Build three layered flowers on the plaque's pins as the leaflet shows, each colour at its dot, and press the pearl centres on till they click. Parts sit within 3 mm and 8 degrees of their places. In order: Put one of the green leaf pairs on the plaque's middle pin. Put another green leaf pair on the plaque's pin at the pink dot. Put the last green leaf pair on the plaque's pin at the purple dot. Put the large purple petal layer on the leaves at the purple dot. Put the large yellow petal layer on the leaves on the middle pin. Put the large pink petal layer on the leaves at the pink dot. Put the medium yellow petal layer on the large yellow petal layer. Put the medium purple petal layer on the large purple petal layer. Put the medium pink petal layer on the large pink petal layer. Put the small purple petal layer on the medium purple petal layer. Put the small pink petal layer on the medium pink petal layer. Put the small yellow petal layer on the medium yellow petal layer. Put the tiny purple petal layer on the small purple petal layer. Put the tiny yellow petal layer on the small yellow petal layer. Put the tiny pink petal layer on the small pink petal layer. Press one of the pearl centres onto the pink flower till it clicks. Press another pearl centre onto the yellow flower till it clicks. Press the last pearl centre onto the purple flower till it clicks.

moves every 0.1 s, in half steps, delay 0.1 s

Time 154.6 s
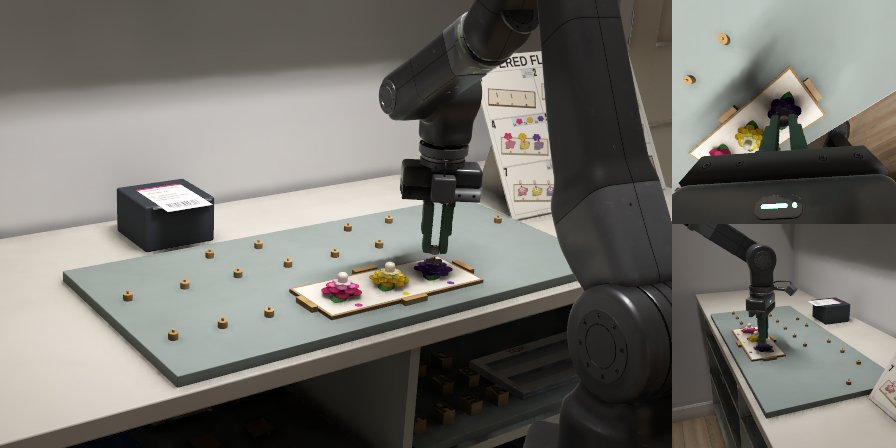C520 R543638602500600500600500501013e559519533

R500510498
R500510498
R502508498
hold
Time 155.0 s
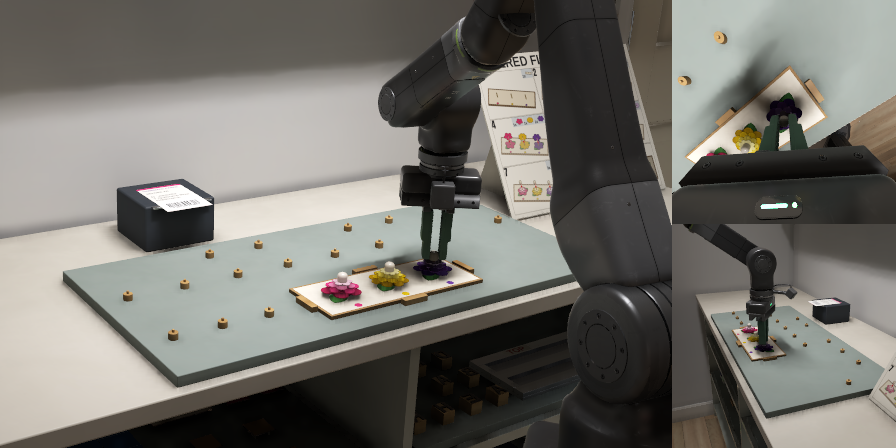C520 R543640602500600500600500501013e558520534

hold
R500506498
R500512498
R500516496
R500518496
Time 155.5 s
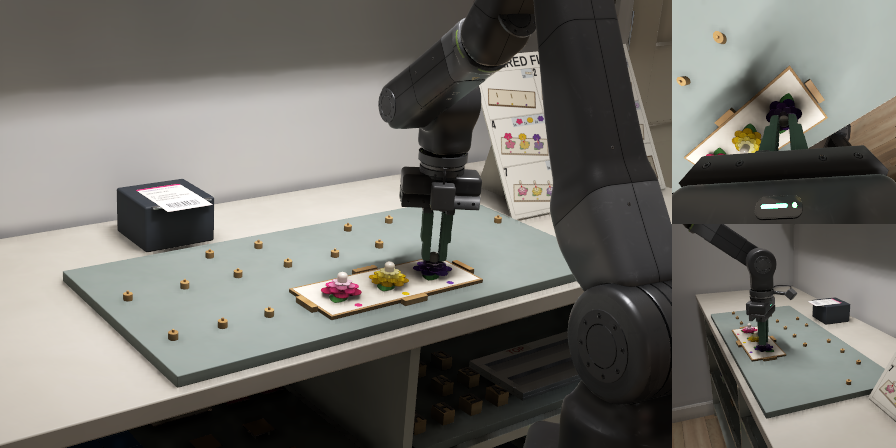C520 R543641602500600500600500501013e558520534

R500518496
hold
R500514496
R500508496
hold
